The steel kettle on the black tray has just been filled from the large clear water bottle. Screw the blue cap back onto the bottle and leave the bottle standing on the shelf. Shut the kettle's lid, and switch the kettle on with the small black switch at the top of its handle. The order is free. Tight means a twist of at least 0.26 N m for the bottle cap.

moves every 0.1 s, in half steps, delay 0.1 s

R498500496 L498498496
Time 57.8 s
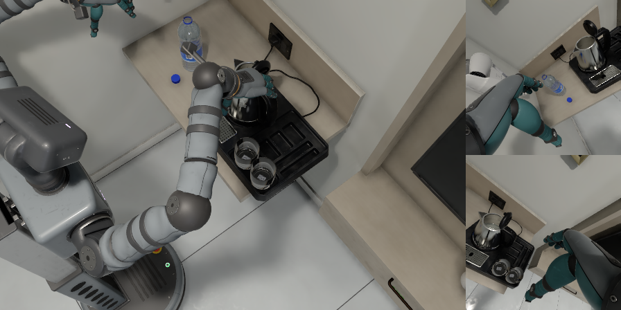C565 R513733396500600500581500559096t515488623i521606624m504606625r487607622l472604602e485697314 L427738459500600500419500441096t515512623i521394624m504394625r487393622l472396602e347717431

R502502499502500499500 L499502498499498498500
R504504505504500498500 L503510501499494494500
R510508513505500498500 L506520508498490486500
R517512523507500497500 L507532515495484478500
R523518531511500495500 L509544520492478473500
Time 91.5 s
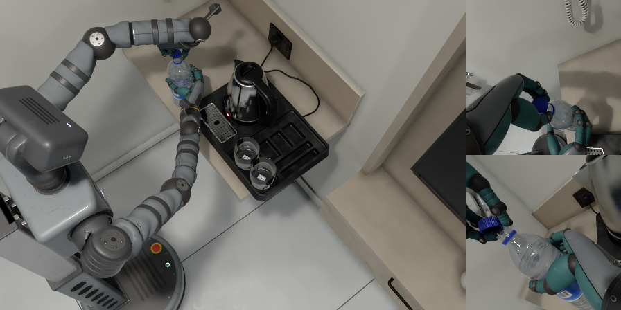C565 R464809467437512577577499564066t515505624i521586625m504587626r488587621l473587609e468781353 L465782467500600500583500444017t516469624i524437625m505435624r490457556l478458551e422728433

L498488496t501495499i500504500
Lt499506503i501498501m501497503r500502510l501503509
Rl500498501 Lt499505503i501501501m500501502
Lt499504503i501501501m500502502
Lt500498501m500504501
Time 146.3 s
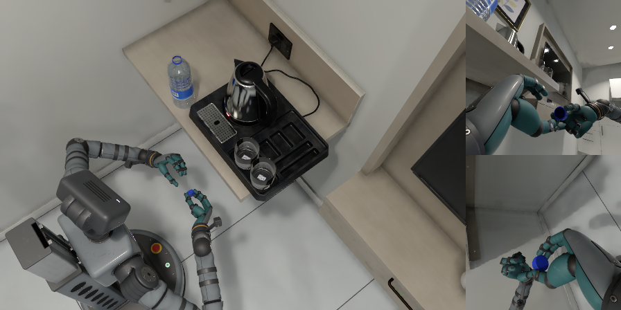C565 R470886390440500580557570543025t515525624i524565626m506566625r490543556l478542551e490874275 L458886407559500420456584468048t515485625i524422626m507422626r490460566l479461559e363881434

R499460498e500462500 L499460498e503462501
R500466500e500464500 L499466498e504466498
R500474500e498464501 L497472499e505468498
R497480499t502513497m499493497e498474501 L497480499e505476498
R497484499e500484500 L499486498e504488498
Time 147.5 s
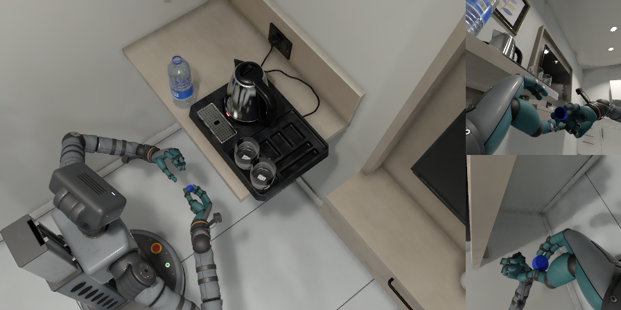C565 R470874390440500580557570543025t516525625i524565626m505566625r490543556l478542551e490861275 L458874407559500420456584468048t515485625i524422626m507422626r490460566l479461559e363868434

R499492498e501494502 L499492498e502494499
R498484501e501486502 L499484498e502488499
R498478501t500513497m501494498e501480502 L499478498e504480498
R499472498e500472500 L499472498e504472500
R499466498e500466500 L499466498e503466501
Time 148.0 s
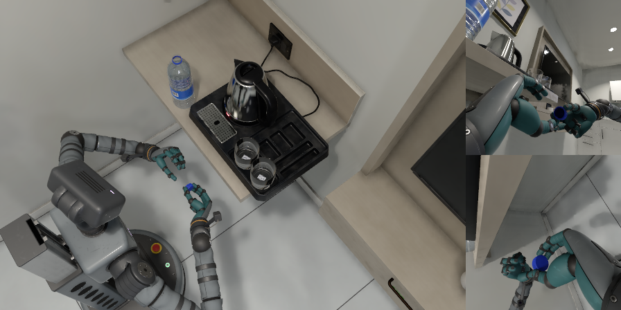C565 R470870390440500580557570543025t516525625i524565626m506566625r490543556l478542551e490858275 L458870407559500420456584468048t515485625i524422626m507422626r490460566l479461559e363865434

R499458498e501460502 L497458499e503462501
R497452499e503458501 L497452499e501458502
R499448498e503456501 L499448498e499456503
R499454498e501458502 L499452498e503460501
R499458498e501460502 L500456500e503460501
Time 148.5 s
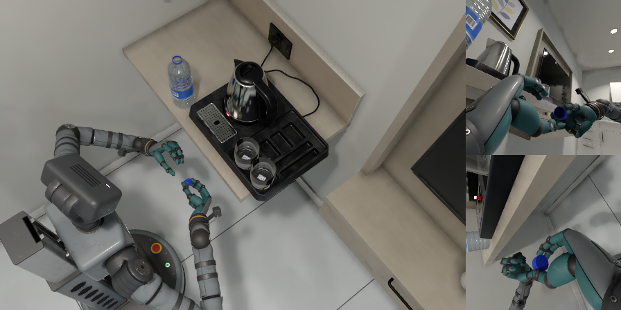C565 R470858390440500580557570543025t516525625i524565626m507566625r490543556l478542551e490847275 L458858407559500419456584468048t515485625i524422626m507422626r490460566l479461559e363854434

R499460498e501462502 L500460500e503462501
R500462500e501462502 L499462498e502464499
R499462498e501462502 L497462499e502464499
R497462499e501462502 L497462499e502464499
R497460499e501462502 L499460498e503462501
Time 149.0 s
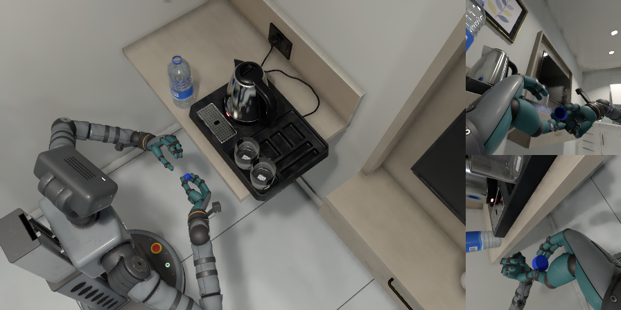C565 R470847390440500580557570543025t516525625i524565626m507566625r490543556l478542551e490836275 L458847407559500420456584468048t515485625i524422626m507422626r490460566l479461559e363843434

R499460498e501462502 L499460498e504462500
R499462498e500462500 L499462498e504464498
R499460498e501460502 L499460498e502462499
R499460498e501460502 L499458498e503462501
R499460498e501462502 L499460498e503462501
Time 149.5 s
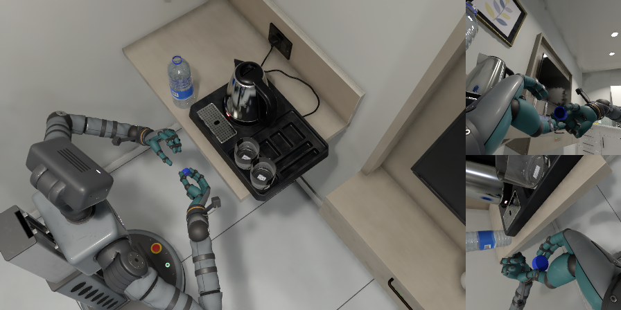C565 R470836390440500580557570543025t516525625i524565626m507566625r490543556l478542551e490825275 L458836407559500420456584468048t515485625i524422626m507422626r490460566l479461559e363832434

R497462499e501462502 L497462499e503464501
R497462499e501464502 L497462499e502464499
R499460498e501464502 L499462498e504464498
R499462498e501462502 L499462498e504464500
R499462498e501462502 L499462498e504464500
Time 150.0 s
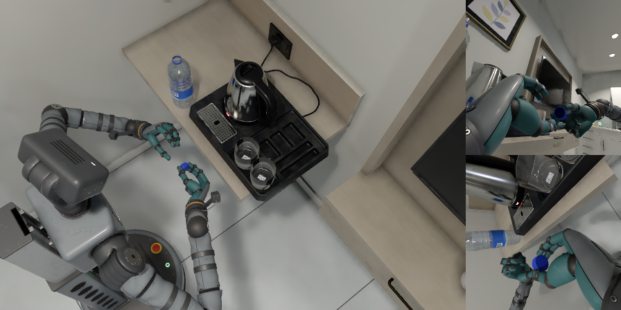C565 R470826390440500580557570543025t516525625i524565626m507566625r490543556l478542551e490814275 L458826407559500420456584468048t515485625i524422626m507422626r490460566l479461559e362821434

R499462498e501462502 L499462498e504464498
R497460499e501460502 L499458498e502462499
R497458499e501460502 L497456499e503460501
R499460498e501462502 L497460499e503460501
R499460498e501462502 L499460498e504464500
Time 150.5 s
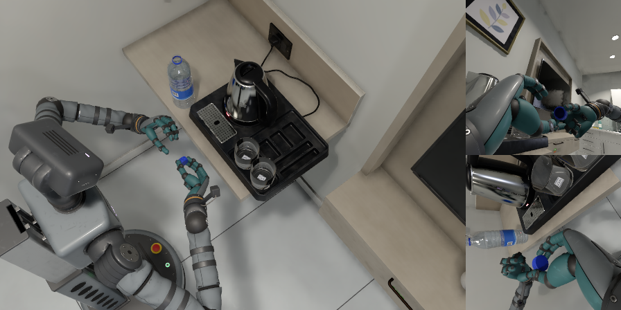C565 R470815390440500580557570543025t516525625i524565626m507566625r490543556l478542551e490803275 L458815407559500420456584468048t515485625i524422626m507422626r490460566l479461559e362810434

R499462498e501462502 L499462498e504464498
R497460499e501460502 L499460498e504462500
R497460499e501460502 L499460498e504462500
R499458498e501460502 L499460498e503462501
R499460498e500462500 L497460499e502462499
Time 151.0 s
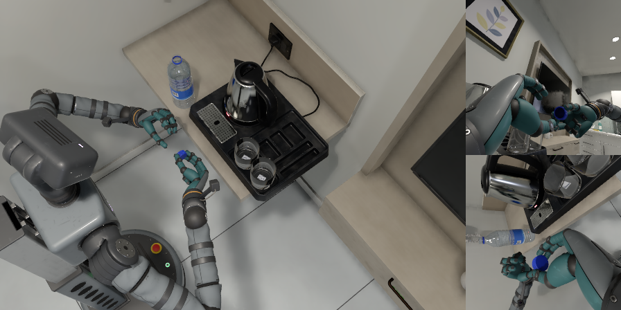C565 R470803390440500580557570543025t516525625i524565626m507566625r490543556l478542551e490792275 L458803407559500420456584468048t515485625i524422626m507422626r490460566l479461559e363799434

R499460498e500460500 L497458499e502462499
R497460499e501460502 L499458498e503460501
R499460498e501460502 L498460496e504462500
R499462498e500460500 L499462498e504464498
R499468498e498462501 L499468498e505466498
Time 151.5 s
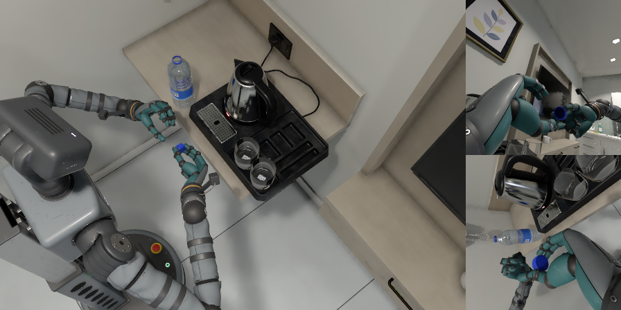C565 R470792390440500580557570543025t516525625i524565626m507566625r490543556l478542551e490781275 L458792407559500420456584468048t515485625i524422626m507422626r490460566l479461559e363788434

R497474497e498468501 L499474498e506470499
R497480497e500480500 L498480496e504480500
R497488499e501490502 L497488499e503490501
Re501496502 L497494499
hold
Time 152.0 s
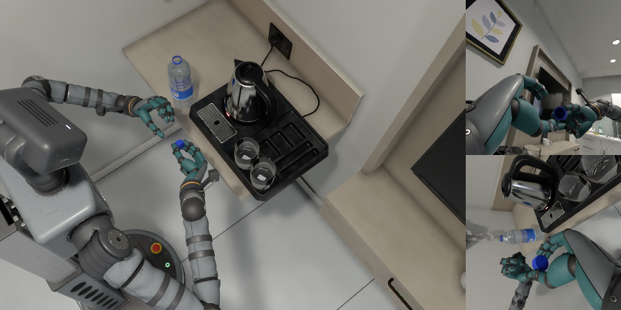C565 R470787390440500580557570543025t516525625i524565626m507566625r490543556l478542551e490774275 L458787407559500420456584468048t515485625i524422626m507422626r490460566l479461559e363781434

hold
L501498497
L508498499502498504500t500502500i500498500m500498500
L519496502503496512500
R499498498 L536494506506492524500
R501498497498500496500 L552494507510486531500
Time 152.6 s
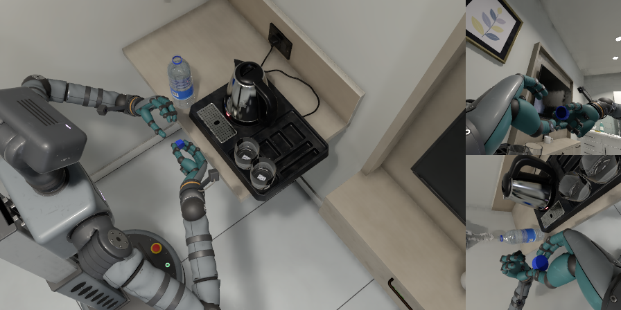C565 R470787390440500580557570543025t516525625i524565626m507566625r490543556l478542551e490773275 L459787407560502420454583468050t515486625i524421626m507421626r490460566l479461559e363780434

R508496499493498490500 L558496511511482539500
R515494500488494483500 L558498516512480545500
R523496503482490475500 L548504520513478547500
R528496509477488469500 L537506523514478546500
R525498517475488465500 L522508525514476544500
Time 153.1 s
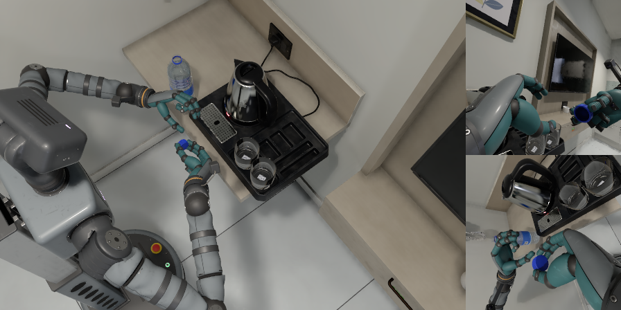C565 R474787391438515577564566539025t516525625i524565626m507566625r490543556l478542551e493770277 L476788412565536433430563466052t515487625i524420625m507420626r490460566l479461559e365772439

R523504522474488461500 L510510526514474544500
R520508530472486462500 L497514528515474542500
R517512538472486462500 L488514532515474542500
R515512542474488461500 L476514533515474542500
R515514542473488460500 L465512534515474542500
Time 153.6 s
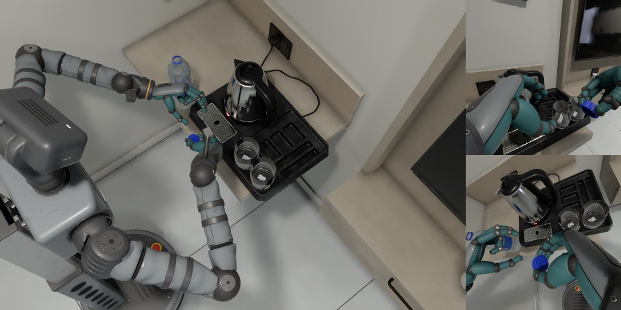C565 R481790398441555559580550534025t516525625i524565626m507566625r490543556l478542551e500766296 L478793421556569454419536454052t515487625i524420625m507420626r490460566l479461559e367757445

R514514540473486460500 L455510531516472539500
R514514540474486461500 L448508530516472539500
R512518541473488464500 L442504531516472539500
R512522541473488464500 L433502532517472538500
R515530542475488465500 L426498529517472538500
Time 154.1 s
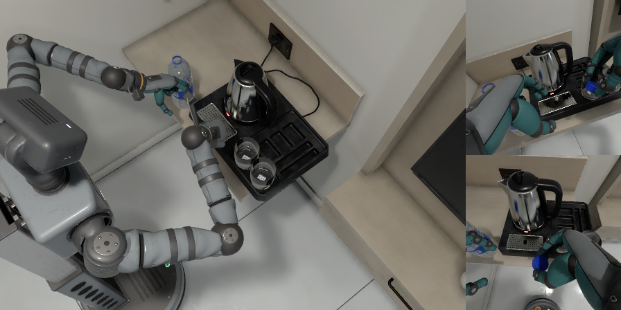C565 R486796409461586534590527535025t516525625i524565626m507566625r490543556l478542551e502760320 L464796431534591478424513436052t515487625i524420625m507420626r490460566l479461559e364749445

R516540541478490466500 L422494527517472536500
R518552540481490469500 L427492524515474533500
R519562542483490473500 L437492520513478529500
R519568542485492476500 L454492514509484520500
R517568536486494480500 L472496506506490513500
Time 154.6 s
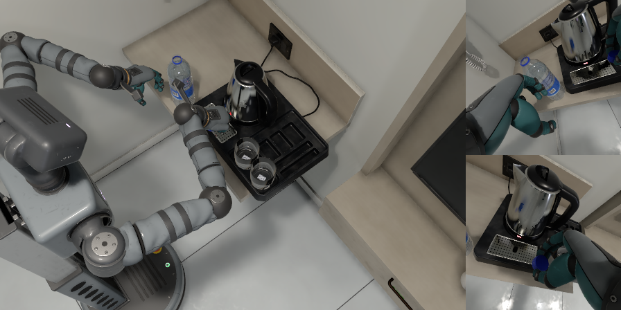C565 R492809421488599510591507541025t516525625i524565626m507566625r490543556l478542551e494758340 L442796440506600497440501420052t515487625i524420625m507420626r490460566l479461559e361746444

R512564527491496484500 L487498501
R511560519495496489500
R507554510498498495500
R503546503
R501538497
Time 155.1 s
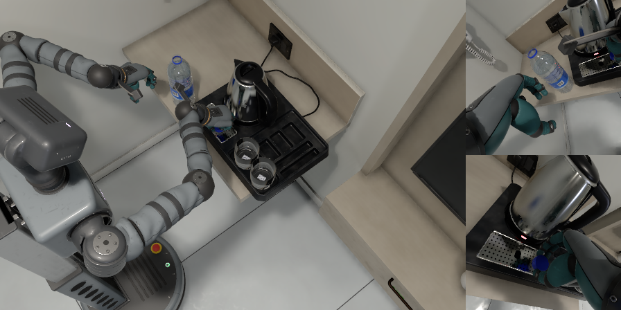C565 R496827428501600500589499545025t516525625i524565626m507566625r490543556l478542551e484763351 L438795442500600500444500417052t515487625i524420625m507420626r490460566l479461559e360745444

R501528497
R499520498
R498514496
R498508496
R500504496
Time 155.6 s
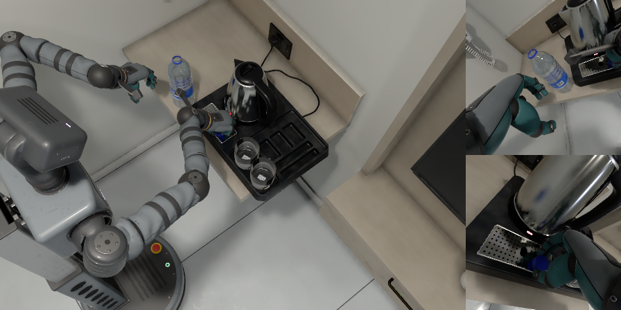C565 R496834429501600500590499544025t516525625i524565626m507566625r490543556l478542551e481767352 L438795441500600500444500417052t515487625i524420625m507420626r490460566l479461559e361745444

hold
hold
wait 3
R499500494
hold
Rt499514496i499494498
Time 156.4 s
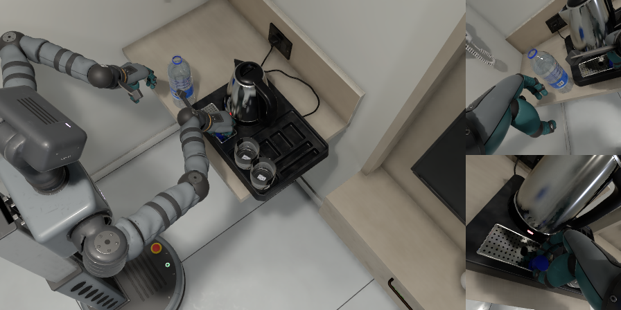C565 R496835428501600501590499545025t516525625i524565626m507566625r490543556l478542551e481767351 L438795442500600500444500417052t515487625i524420625m507420626r490460566l479461559e361745444

hold
hold
Rt501507499i499497500m500497499
Rt501500500i500500501m500499500
Rt501499500i500501500m500501500
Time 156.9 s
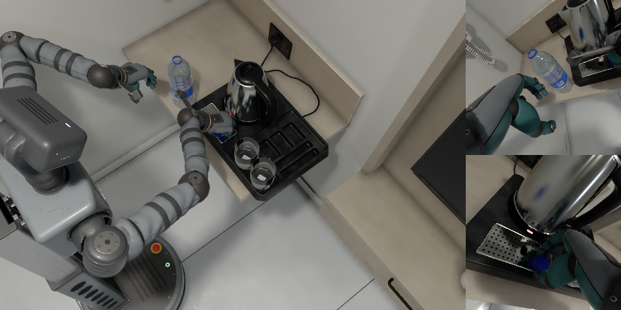C565 R496835428501600501590499544025t514525624i524565625m507566625r490543556l478542551e481767351 L439795441500600500444500417052t515487625i524420625m507420626r490460566l479461559e361745444

Rt501499500i500502500m500502500
Rt501499500i500503500m500503500
Rt501498500i500504500m500503500
Rt500493500i500512500m500507500r500498503l500499503
Rt500494500i500513500r500497504
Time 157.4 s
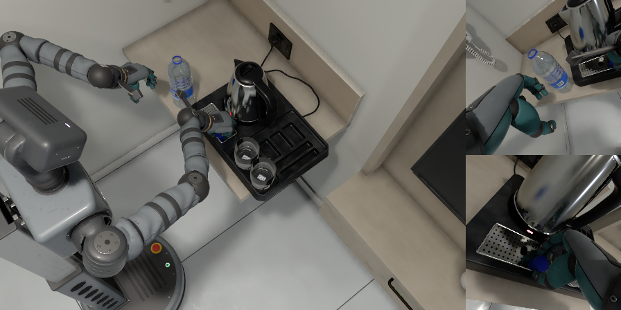C565 R496835428501600501590499544030t515522625i524566625m507569625r490543556l478542551e481767351 L438795441500600500444500417052t515487625i524420625m507420626r490460566l479461559e361745444

Rt500497500i499512500m500505500r500498506l501498506
Ri499507499m500503500r500499503l501499504
R498494496t500499500i499506499m500505500r500500502l500500503
R498486496t500499500i500502500r500500502l500500502
R498470495i500498501m500502500
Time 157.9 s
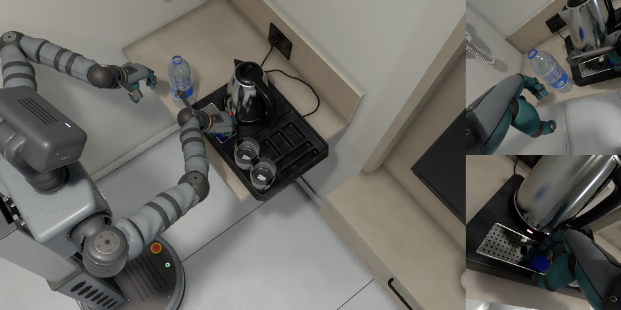C565 R496835428501600500590499544046t515517625i523581625m507576625r490540562l478540557e481767351 L439795442500600500444500417052t515487625i524420625m507420626r490460566l479461559e361745444

R495454494i500495501m500499500r500500502
R496442486503500501500r500500502l501500501
R496434476509498505500r500500502
R497430460516498510500r500500502l500500501 L503498497
R499430439524498515500l500499501 L508500494503498501500
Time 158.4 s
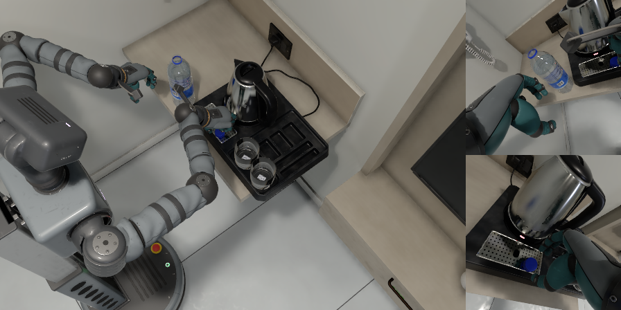C565 R495822426499600504589499545046t515516625i523578626m507578625r490540565l479540558e488761347 L438795442500600500444500417052t515487625i524420625m507420626r490460566l479461559e360745444

R501430420535498519500e563496381 L523504492t500497500i499502500m500502500
R501432410542496525500 L539508489500498500500t500492499i499504500m500504499r500500499l500499499e550500514
R504438404546496528500 L558512487500496500500t500497500i500501500m500502500r499500500l500499500
R509444404546496528500 L574516484500494500500t500501500
R516460409545496526500 L581520481500494500500i500499500m500499500r500500501
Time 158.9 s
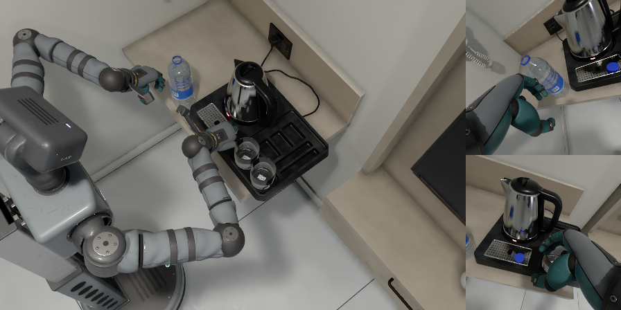C565 R495802406481591537588500547046t515516625i523577626m507577625r490540566l479539559e503759311 L447797440500600500446500416044t515481624i523422626m507423625r490460565l478461559e372746447

R523476415546496528500 L584518482502494499500t500502500
R532490420546494528500 L584520482502494499500
R540500423545494526500 L583522480e595512481
R537504432539496522500 L571522481499496498500e577508480
R525502453529498515500 L551518486
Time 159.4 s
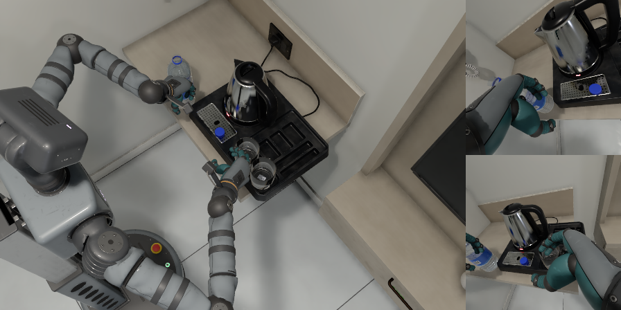C565 R501795386461564566586501551046t515516625i523577626m507577625r490540566l479539559e495757272 L469802435499600500450500413048t515485624i523421625m507422625r490460566l478460559e399750446

R517500470523500512500 L539516489
R514500474520500511500 L535516491
R513500476517500508500 L541526488
R508504479512498508500 L552536483
R502504486509498505500 L553542482
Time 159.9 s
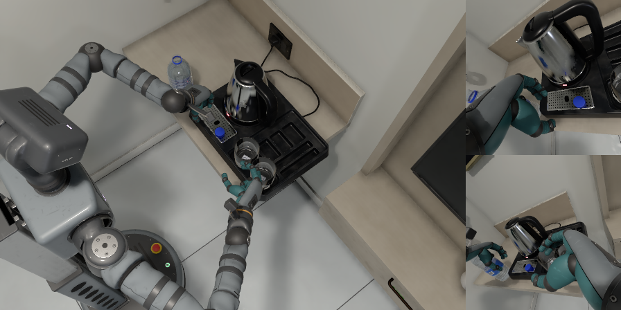C565 R508795374453538579586499552046t515516625i523577626m507577625r490540566l479539559e493749267 L485809431500600500452500413048t515485624i523421625m507422625r490460566l478460559e412753440

L544546486502498499500
R496500500 L529546491
L516540497
L508530499
L504520498
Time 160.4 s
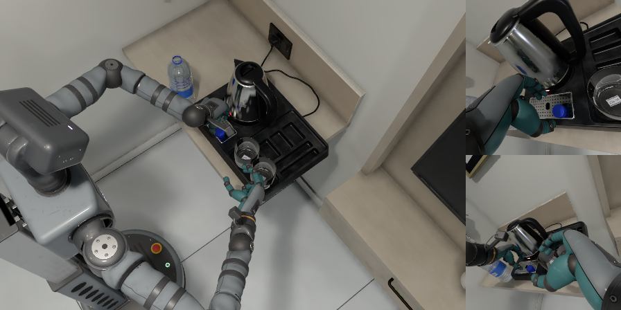C565 R509795372451534580585499552046t515516625i523577626m507577625r490540566l479539559e493749267 L496820428499600500452500412048t515485624i523421625m507422625r490460566l478460559e422760433

L500510500
hold
hold
hold
hold
hold
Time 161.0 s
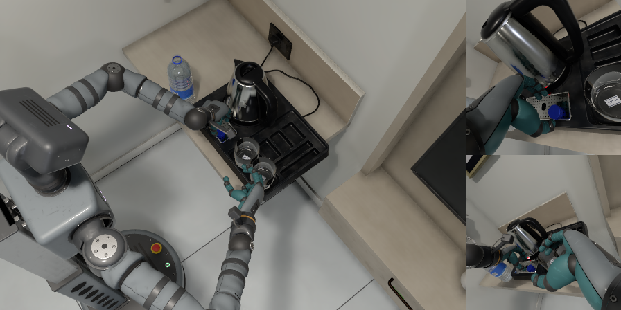C565 R509795372451534580585499552046t515516625i523577626m507577625r490540566l479539559e493749267 L497824428500600501452501412048t515485624i523421625m507422625r490460566l478460559e423762432

R493500503 Le502494499
R494498505 L495498502
hold
L496500500
R496500500
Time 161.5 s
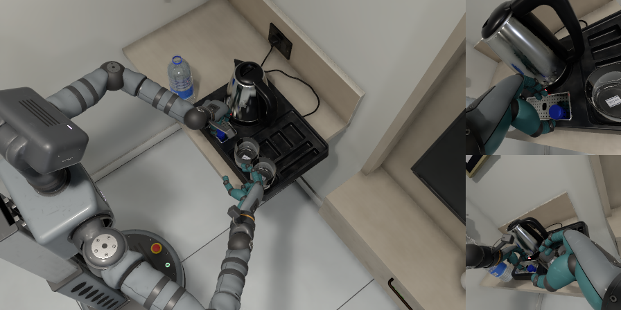C565 R509795373451534580585499552046t515516625i523577626m507577625r490540566l479539559e493749267 L497824428500600500452500412048t515485624i523421625m507422625r490460566l478460559e423761432

hold
Rt500499500i500502500m500501500
Rt500491501i500510501m499506501r500499508l500500502
Rt500481500i499517501m499516501r499502529l502497517
Rt500475499i498524499m498522501r495535553l499515542
Rt500479497i498516498m498522499r497564547l494549545
Rt500488498i499510498m498515499r498563526l492563527
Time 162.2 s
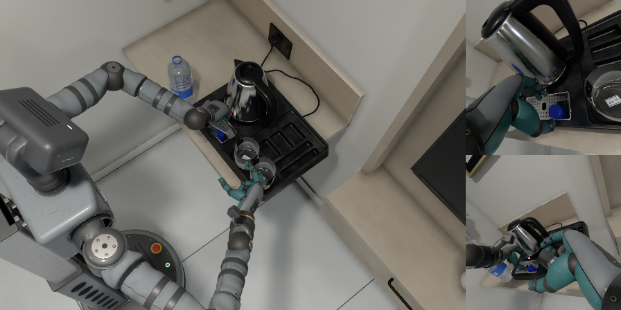C565 R509795373451534580585499552078t515500625i522595627m506592626r489542596l480536578e493749267 L496824428500600501452500412048t515485624i523421625m507422625r490460566l478460559e423761432

Ri499504499r501532505l493549504
Ri500503499r501513498l499521495
Rl500510495 Lt500499500i500501500m500501500
L496502502t500497500
L496508502t500493499i500503499m500503499r500500499l501500499
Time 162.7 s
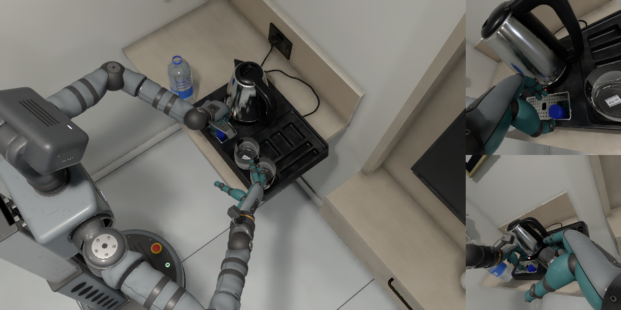C565 R509795373451534580585499552096t515488623i521603625m504606625r487605622l472600605e493749267 L497824428500600501452500412048t515485624i523422626m507422625r490460566l478460559e423761432

L496518500t500498500i500503500m500502500r499500500l501501500
Rr500501500 L497528499t500495500i500503500m500503500r500500499
L497534499t500502501i500500501m500500501r500500501
L496534500m500501500
L495528498
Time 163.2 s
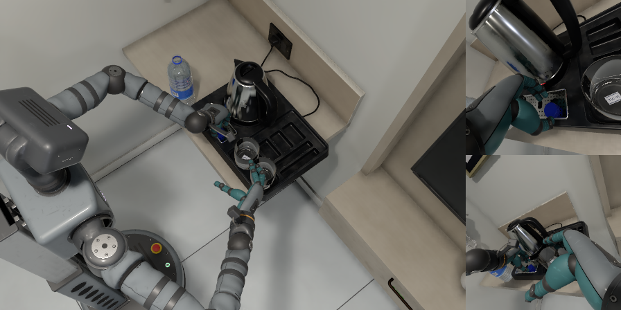C565 R509795373451534580585499552096t515488623i521602625m504606625r487607622l472605602e493749267 L496829428500600501452500412040t515479624i523425625m506425625r490460566l479461559e423764430

L497518499t500501500i500501500
L497508499
hold
hold
Lt500495499i500506499m500503500
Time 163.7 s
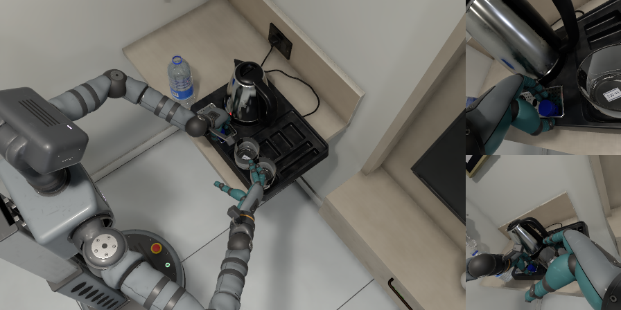C565 R509795373451534580585499552096t515488623i521602625m504606625r487607622l472605602e493749267 L496835428500600501452501412042t515482625i523424626m506425625r490460567l479461559e423767429

Lt500494499m500505500
Lt500494500i500506500
Li500504500m500505500
Lt500497500i500504500m500505500
Lt500496500i500505500
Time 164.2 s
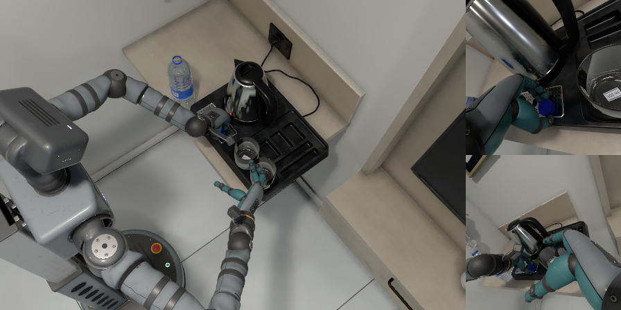C565 R509795373451534580585499552096t515488623i521602625m504606625r487607622l472605602e493749267 L496835428500600501452501412029t515475625i523431625m506431625r490460567l479461559e423767429

Lt500500499i500505500m500499500
Lt500498500i500501500m500501500r500500499
Lt501492498i500502499m500504499r500500498l500499499
Lt501485497i499505498m500507498r500500497l500500498
Lt501483496i499507498m499507498r500500497l501500497
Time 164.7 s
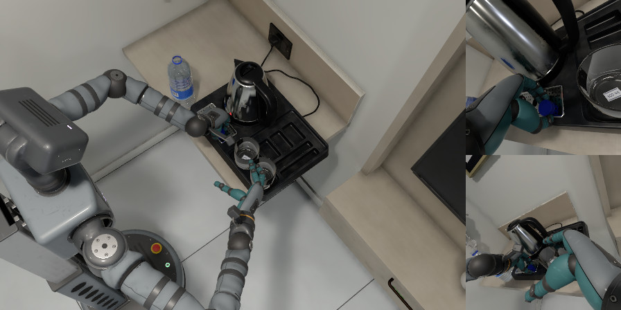C565 R509795373451534580585499552096t515488623i521602625m504606625r487607622l472605602e493749267 L496835428500600501452501412027t515475624i524433625m506433625r490460565l479461559e423767429

Li499508498m499508497r500500497l501500497
Lr500500497
Lr500500497l500500498
Lr500500497l500500498
L496496502
L496486500t502485496r500499497l500499498
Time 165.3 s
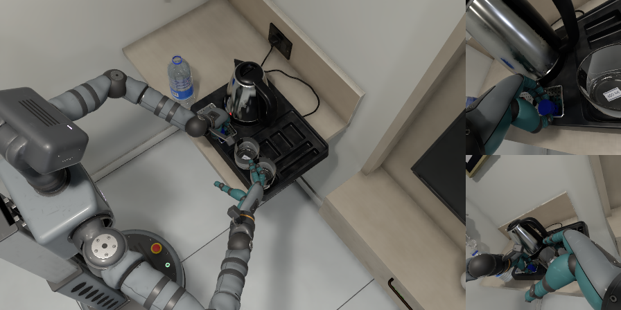C565 R509795373451534580585499552096t515488623i521602625m504606625r487607622l472605602e493749267 L496835428500600501452501412025t515473624i524434625m506433625r490460561l479461555e423767429

L493470499500496500500
L490450498500492500500e504472509
R495498504 L487434500500488500500r500499498l500499499
R492498512501500502500 L483420501500484500500
R486500526502498504500 L480410505500478500500
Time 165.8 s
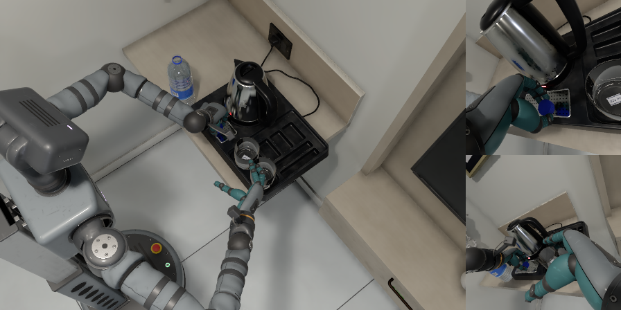C565 R509795373451534580585499552096t515488623i521602625m504606625r487607622l472605602e493749267 L495825428500600501457501410025t515473624i524434625m506433625r490459558l479460552e423761432

R478500548503496503500 L477410513498470501500t501485496r499499499l500499499
R470500569505496502500 L473412523498464501500e506460504
R460500586506496504500 L468412530500456500500e505458502
R458500592507496506500e510574561 L468416530500454500500e507448501
R463502578506496504500e498582554 L473432528500460500500e506444499
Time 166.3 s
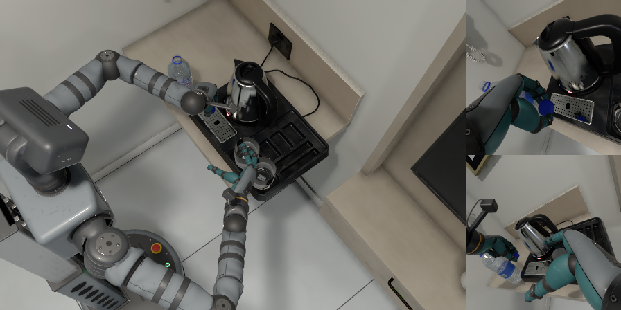C565 R502795389447529580583500555096t515488623i521602625m504606625r487607622l472605602e497757277 L488800432501600500487501401025t515473624i524434625m506433625r490458556l478458551e423751434

R468500565506496504500e499558551 L476444524500466500500e505448498
R471498562506496504500e510520561 L477446522501470502500e504450494
R468504574505496502500e516508578 L472444530501462502500e501450493
R464508589505496502500e509516593 L467444539498454501500e499448492
R462512594506498504500 L462456548500452500500e497454493
